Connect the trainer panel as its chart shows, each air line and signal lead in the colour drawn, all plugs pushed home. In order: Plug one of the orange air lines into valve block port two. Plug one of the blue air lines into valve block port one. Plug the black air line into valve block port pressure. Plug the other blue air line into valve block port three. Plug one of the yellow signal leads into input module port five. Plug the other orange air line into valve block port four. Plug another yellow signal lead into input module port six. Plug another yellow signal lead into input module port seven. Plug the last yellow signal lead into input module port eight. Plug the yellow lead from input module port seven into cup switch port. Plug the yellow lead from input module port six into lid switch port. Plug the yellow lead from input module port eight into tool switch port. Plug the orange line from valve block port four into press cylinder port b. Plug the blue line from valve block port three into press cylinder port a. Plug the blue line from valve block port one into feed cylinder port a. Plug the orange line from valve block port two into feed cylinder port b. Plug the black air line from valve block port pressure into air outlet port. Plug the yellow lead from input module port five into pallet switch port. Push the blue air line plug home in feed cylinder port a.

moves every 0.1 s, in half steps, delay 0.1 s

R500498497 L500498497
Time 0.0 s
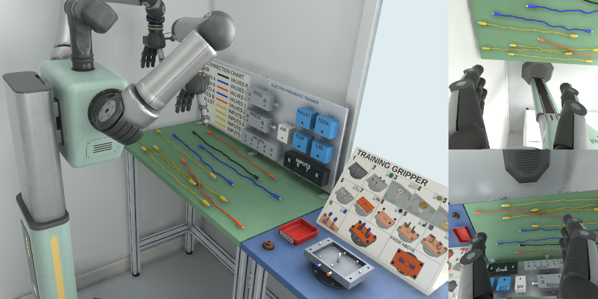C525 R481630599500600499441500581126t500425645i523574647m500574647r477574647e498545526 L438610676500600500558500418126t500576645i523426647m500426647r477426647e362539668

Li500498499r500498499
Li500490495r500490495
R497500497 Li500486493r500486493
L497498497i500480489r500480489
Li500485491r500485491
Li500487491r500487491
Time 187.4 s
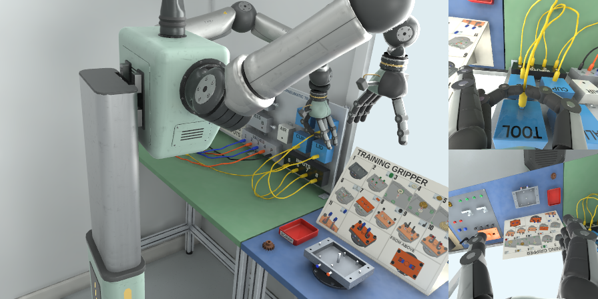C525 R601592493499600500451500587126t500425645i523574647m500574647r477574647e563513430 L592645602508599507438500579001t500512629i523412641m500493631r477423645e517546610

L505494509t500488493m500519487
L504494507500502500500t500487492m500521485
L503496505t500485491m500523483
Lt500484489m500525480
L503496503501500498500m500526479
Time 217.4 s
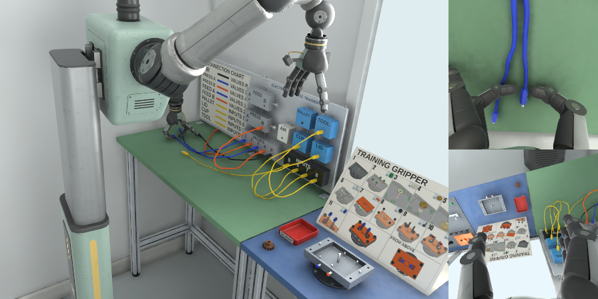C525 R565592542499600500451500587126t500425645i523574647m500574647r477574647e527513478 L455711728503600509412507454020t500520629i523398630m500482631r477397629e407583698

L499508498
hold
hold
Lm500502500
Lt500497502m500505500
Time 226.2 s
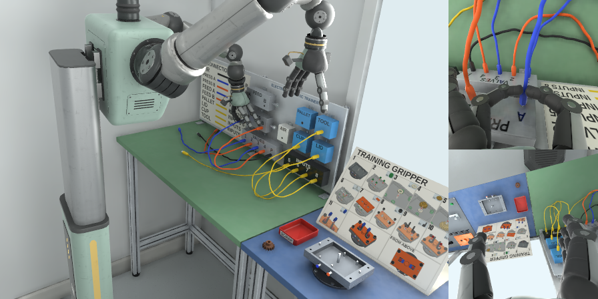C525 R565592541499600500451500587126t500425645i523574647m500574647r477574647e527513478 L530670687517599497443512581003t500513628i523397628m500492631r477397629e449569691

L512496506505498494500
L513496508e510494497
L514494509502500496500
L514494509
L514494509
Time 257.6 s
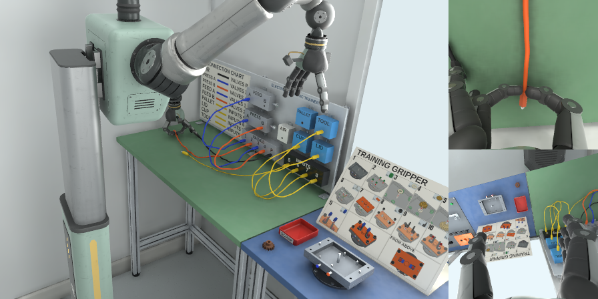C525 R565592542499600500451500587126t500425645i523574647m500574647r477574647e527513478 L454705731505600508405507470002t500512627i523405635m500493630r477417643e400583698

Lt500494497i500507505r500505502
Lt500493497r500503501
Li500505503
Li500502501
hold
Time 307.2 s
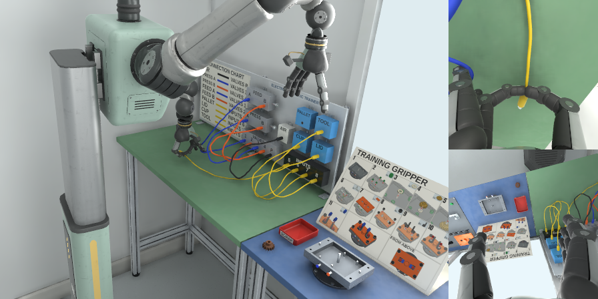C525 R565592541499600500451500587126t500425645i523574647m500574647r477574647e527514478 L470703665501600510425507435000t500510628i523407637m500497630r477421645e422587697

Lr500502501
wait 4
Li500494495r500493496
Lr500484491
Lr500484491
Li500494495r500485490
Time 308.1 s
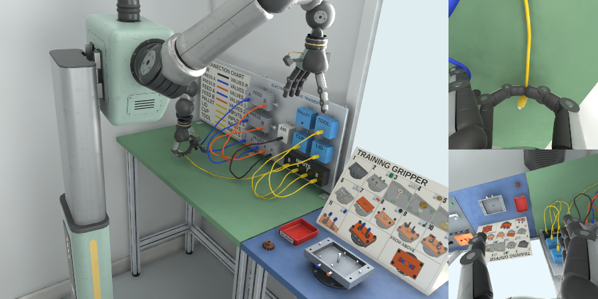C525 R565592541499600500451500587126t500425645i523574647m500574647r477574647e527514478 L469703665501600510425507435000t500510628i523402634m500497630r477410638e422587697

Lr500487490
Li500495495
Li500497497
Li500497497
Li500496496r500499499
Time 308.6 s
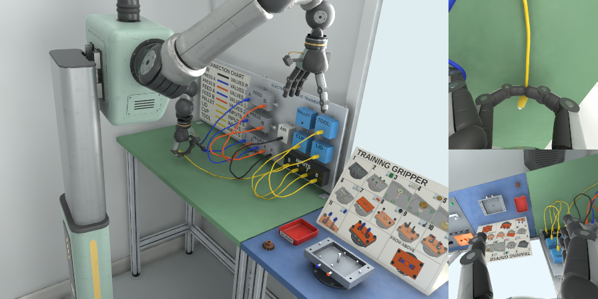C525 R565592541499600500451500587126t500425645i523574647m500574647r477574647e527514478 L469703665501600510425507435000t500510628i523398630m500497630r477397629e422587697

hold
Lr500499499
hold
hold
hold
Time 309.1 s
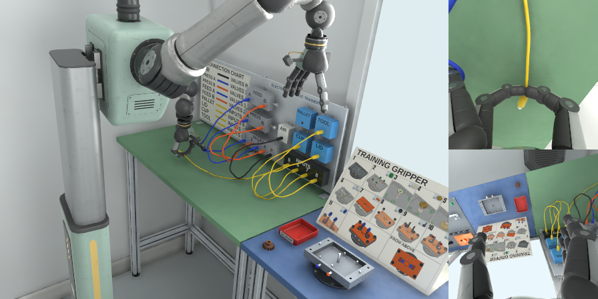C525 R565592541499600500451500587126t500425645i523574647m500574647r477574647e527514478 L469703665501600510425507435000t500509628i523397629m500497630r477397629e422587697

hold
hold
hold
hold
hold
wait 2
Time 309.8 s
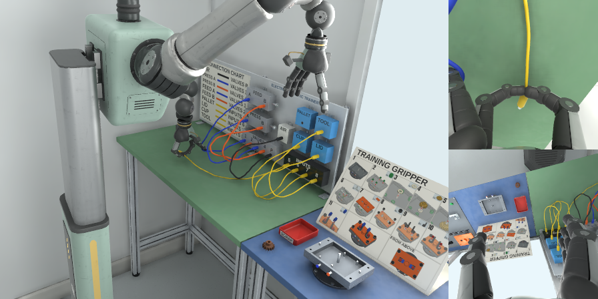C525 R565592541499600500451500587126t500425645i523574647m500574647r477574647e527514478 L469703665501600510425507435000t500509628i523397629m500497630r477397629e422587697

hold
hold
hold
hold
hold
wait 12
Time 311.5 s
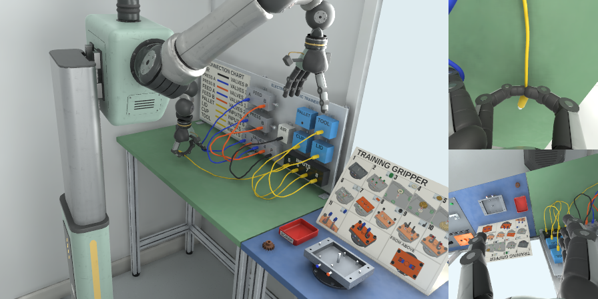C525 R565592541499600500451500587126t500425645i523574647m500574647r477574647e527514478 L469703665501600510425507435000t500509628i523396628m500497630r477397629e422587697

L500486497
L502474493
L505462489
L505456486e511478502
L505452484
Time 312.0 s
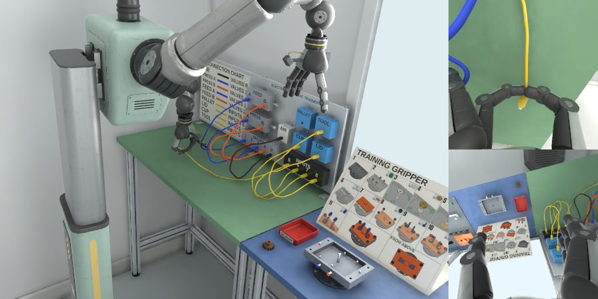C525 R565592541499600500451500587126t500425645i523574647m500574647r477574647e527513478 L470697663501600510425507435000t500509628i523396628m500497630r477397629e423584697

L503452478
L502460479
L503468483
L500480490
hold
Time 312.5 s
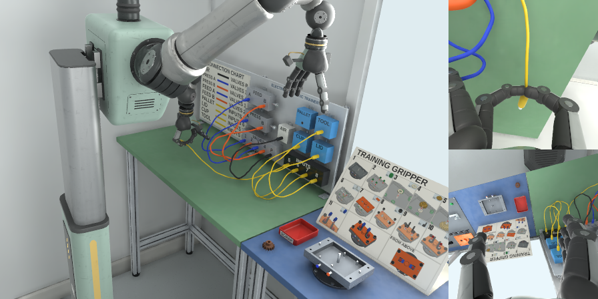C525 R565592541499600500451500587126t500425645i523574647m500574647r477574647e527513478 L472686659501600510425507435000t500509628i523396628m500497630r477397629e425580698

hold
hold
L494496485500506500500
L489494468502516499500
L484488445503530500500
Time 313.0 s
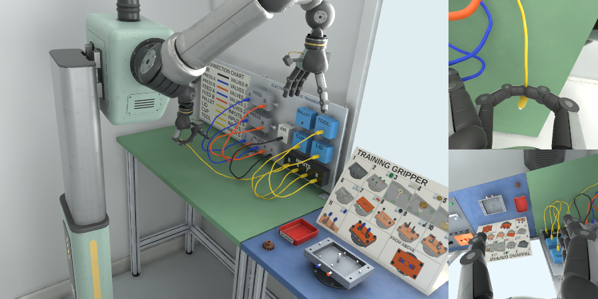C525 R565592542499600500451500587126t500425645i523574647m500574647r477574647e527513478 L471686656502599510421507439000t500509628i523396628m500497630r477397629e426581697

L482484424503540500500e558502488
L492486411504546499500e588504475
L508488405504548499500e620498457
L522492402503548500500e634494439
L536494404503546500500e637484423
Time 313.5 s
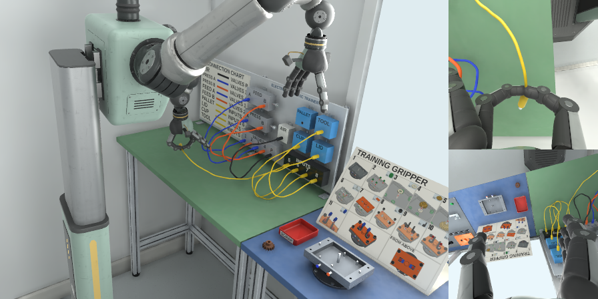C525 R565592541499600500451500587126t500425645i523574647m500574647r477574647e527513478 L472682629507599511402509482000t500509628i523396628m500497630r477397629e453581688

L544492408503544500500e624482415
L552486412502540499500e605472413
L559480422502532499500e586460418
L570476429502526499500e567462426
L574472436502524499500
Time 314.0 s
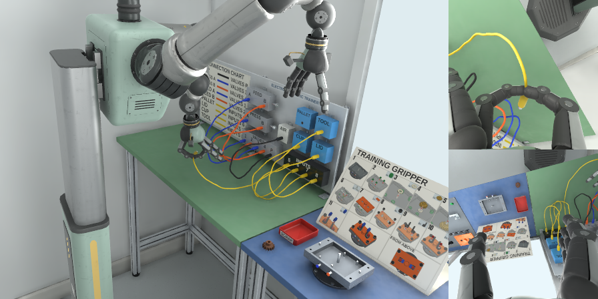C525 R565592541499600500451500587126t500425645i523574647m500574647r477574647e527513478 L490678607511599511402509515000t500509628i523396628m500497630r477397629e481573664

L578468443499526498500
L579458455499528498500e525452460
L576448469500530497500i500499499e518430464
L577438481500532497500e506430478
L579434489500532497500
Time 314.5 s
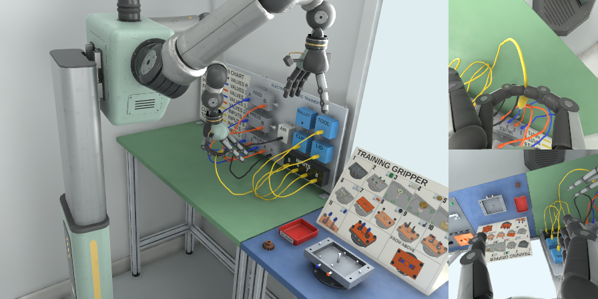C525 R565592541499600500451500587126t500425645i523574647m500574647r477574647e527513478 L510666597515599508409510539000t500509628i523396628m500497630r477397629e487559653

L579430497500532497500
L580432504500530497500
L579436514500526497500
L577438521500520497500
L579440527500518497500e492462493
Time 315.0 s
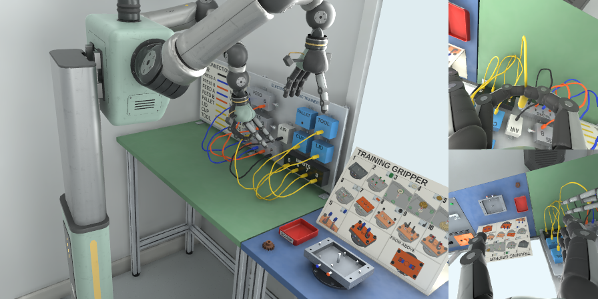C525 R565592541499600500451500587126t500425645i523574647m500574647r477574647e527513478 L533648599519598505422512562000t500509628i523396628m500497630r477397629e485548653

L578444529502516499500
L579452534500514500500
L582466537499512498500
L585480542500510497500
L583494543500508497500
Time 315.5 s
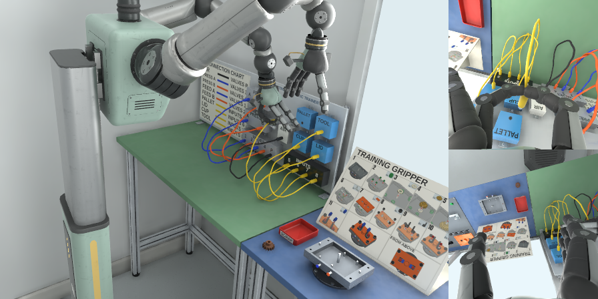C525 R565592541499600500451500587126t500425645i523574647m500574647r477574647e527513478 L559637609520598502432512572000t500509628i523396628m500497630r477397629e486543649

L572510541500506497500
L556522536500504497500
L540528528502504499500
L526532523500504500500
L516526515
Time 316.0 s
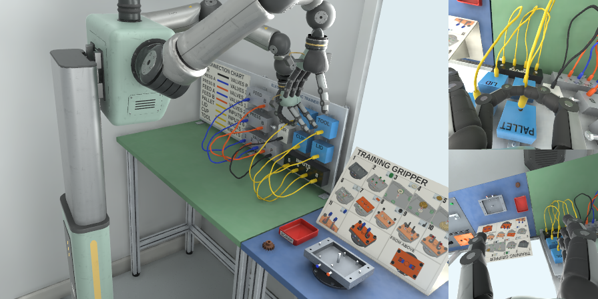C525 R565592541499600500451500587126t500425645i523574647m500574647r477574647e527513478 L572644617520598502435512575000t500509628i523396628m500497630r477397629e490550642

L507516510
L501506504500500497500
hold
hold
hold
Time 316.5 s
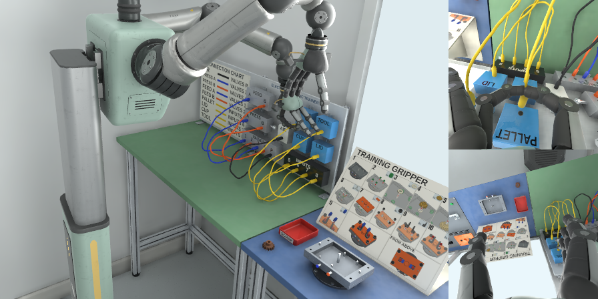C525 R565592541499600500451500587126t500425645i523574647m500574647r477574647e527513478 L573646618521598502435512575000t500509628i523396628m500497630r477397629e491552642

hold
L497498502
L495498504
hold
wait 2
L501494504
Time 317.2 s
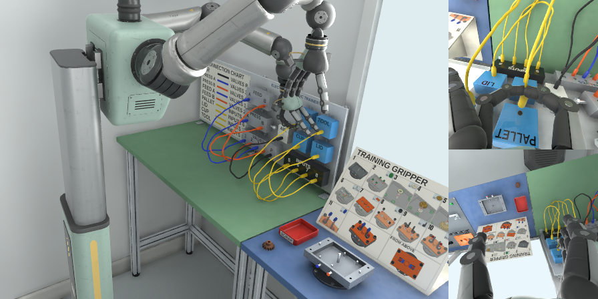C525 R565592541499600500451500587126t500425645i523574647m500574647r477574647e527513478 L573646619521598502435513575000t500509628i523396628m500497630r477397629e491552643

L507492510
L508494511
L505498511
L504500509
L506502508
